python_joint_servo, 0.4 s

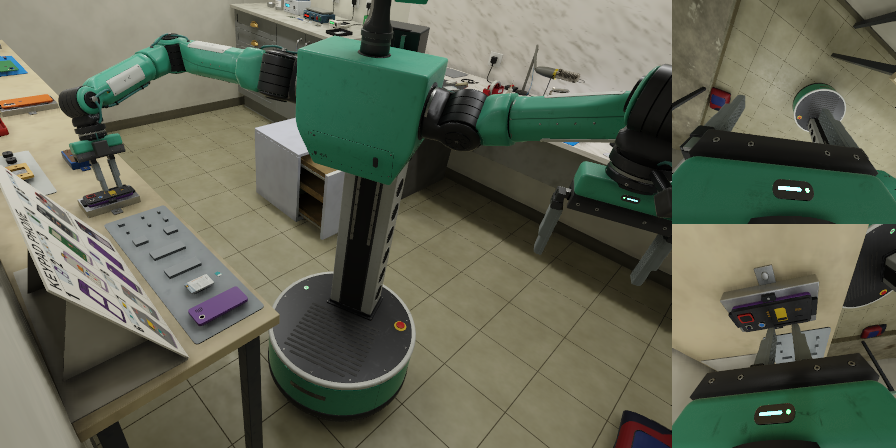R joints 110 98 -117 107 -75 74 -63, 432 -536 923, 13 35 -93, -93 36 1, 23. L joints 148 68 -131 95 111 -103 22, 512 496 1191, 0 0 -100, 0 -100 0, 110. Torso joints 618. Base. Camera 1050 346 1521, -75 -30 -58, -43 90 9
right.servo_j([1.919, 1.715, -2.034, 1.863, -1.311, 1.288, -1.099])
right.gripper.move(0.023)
left.servo_j([2.581, 1.181, -2.279, 1.655, 1.929, -1.794, 0.385])
left.gripper.move(0.110)
torso.move(0.618)
base.move(0.000, 0.000, 0.000)

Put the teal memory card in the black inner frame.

right.servo_j([1.920, 1.708, -2.004, 1.897, -1.331, 1.311, -1.048])
right.gripper.move(0.000)
